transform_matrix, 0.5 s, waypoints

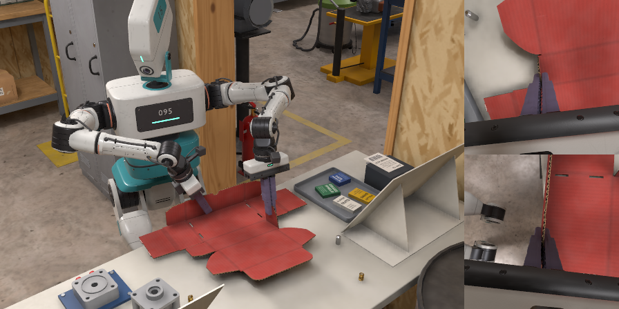R 463 24 842, -7 43 -90, 100 6 -5, 3. L 612 175 889, 19 2 -98, 6 -100 -1, 3. Base. Camera 1782 -432 1812, -81 34 -49, 39 92 -2
right matrix: -0.027 0.997 -0.072 0.463 0.902 0.055 0.428 0.024 0.431 -0.054 -0.901 0.842; gripper: 0.003
left matrix: 0.981 0.057 0.186 0.612 0.054 -0.998 0.022 0.175 0.187 -0.012 -0.982 0.889; gripper: 0.003
base: 0.000 0.000 0.000

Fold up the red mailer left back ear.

right matrix: -0.003 0.999 -0.038 0.471 0.909 0.018 0.416 0.023 0.416 -0.033 -0.909 0.832; gripper: 0.004
left matrix: 0.996 0.016 0.092 0.560 0.016 -1.000 0.000 0.169 0.092 0.001 -0.996 0.863; gripper: 0.004
